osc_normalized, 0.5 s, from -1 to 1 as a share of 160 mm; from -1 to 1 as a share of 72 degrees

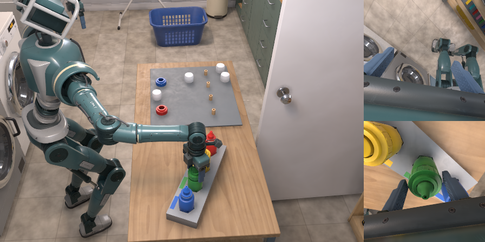R 285 -716 923, -1 -1 -100, -4 -100 1, 66. L 286 366 1077, 1 0 -100, 0 -100 0, 110. Base. Camera -250 -1434 2017, 40 61 -68, 83 -55 0

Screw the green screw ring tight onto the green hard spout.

[0.000, 0.002, 0.000, 0.007, 0.011, 0.818, -0.21, 0.000, 0.000, 0.000, 0.000, 0.000, 0.000, -1.00, 0.000, 0.000, 0.000]
